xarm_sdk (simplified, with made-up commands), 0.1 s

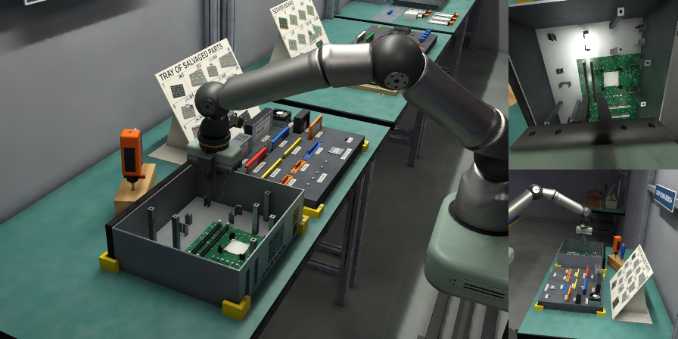R 599 276 141, -1 -1 -100, -100 3 1, 14. Base. Camera 92 1221 800, 35 -80 -49, -91 -42 3
arm.set_servo_cartesian([598.5, 276.3, 140.6, 179.6, -0.4, -91.6])
arm.set_gripper_position(107)
base.move(0.0, 0.0, 0.0)

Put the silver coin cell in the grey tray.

arm.set_servo_cartesian([611.7, 327.7, 139.2, 179.7, -0.2, -91.6])
base.move(0.0, 0.1, 0.0)
